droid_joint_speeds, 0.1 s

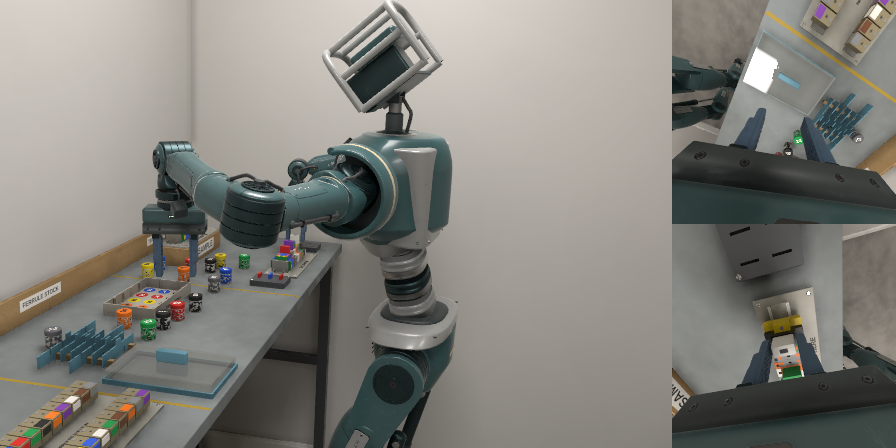R joints 94 73 -109 93 -89 75 -80, 442 -437 951, 1 1 -100, -99 -16 -1, 35. L joints 125 87 -115 125 -82 98 -26, 327 370 1080, -1 0 -100, 90 43 -1, 50. Torso joints 457. Base. Camera -358 1384 1457, 34 -91 -23, -93 -35 4

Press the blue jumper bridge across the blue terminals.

[0.17, 0.06, 0.11, 0.12, 0.03, 0.27, 0.06, 0.69, 0.00, 0.00, 0.00, 0.00, 0.00, 0.00, 0.00, 0.55, 0.000, 0.000, 0.000, 0.00]
